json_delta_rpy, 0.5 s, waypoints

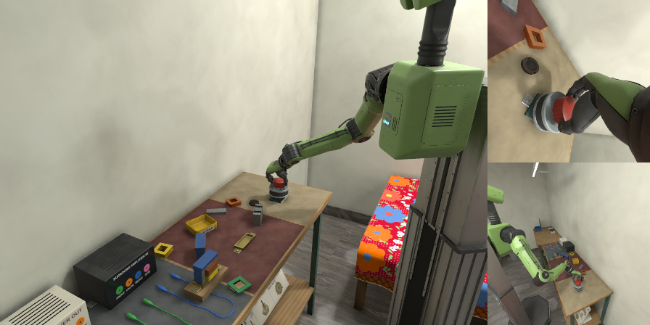R 318 -545 87, -32 -32 -89, 74 -67 -2, 53, tips 14 13 124, 23 81 126, 6 81 125, -10 43 56. Camera 623 892 816, -9 -91 -40, -99 11 -1

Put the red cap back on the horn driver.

{"arm": {"position": {"x": -0.5, "y": -4.4, "z": -0.2}, "rotation": {"roll": 1.5, "pitch": -1.1, "yaw": -48.7}, "grip": 0.40, "thumb": {"thumb_x": 2.0, "thumb_y": 13.8, "thumb_z": -2.0}, "index": {"index_x": -0.7, "index_y": -7.4, "index_z": -0.5}, "middle": {"middle_x": -0.2, "middle_y": -6.6, "middle_z": -1.4}, "ring": {"ring_x": 0.0, "ring_y": 0.1, "ring_z": 0.0}}}
